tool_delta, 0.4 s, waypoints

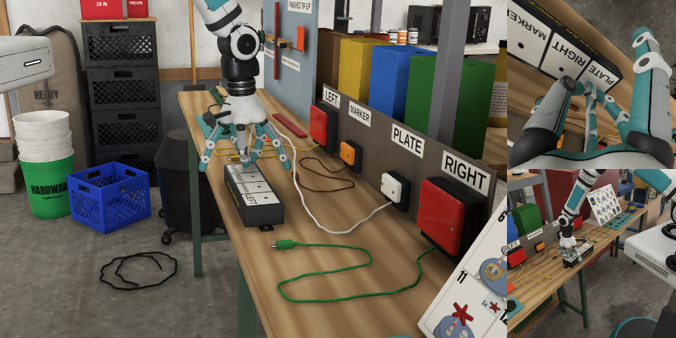R -16 354 1048, 5 100 2, 10 -2 99, 10, tips 0 -9 144, 90 -30 145, 2 13 146, -11 13 143, -89 -29 145. Base. Camera 413, 0 34 94, 100 0 0

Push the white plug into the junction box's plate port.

R499501488500500500518t500486503i518495489m510507501r497505503l477493484 B500500500
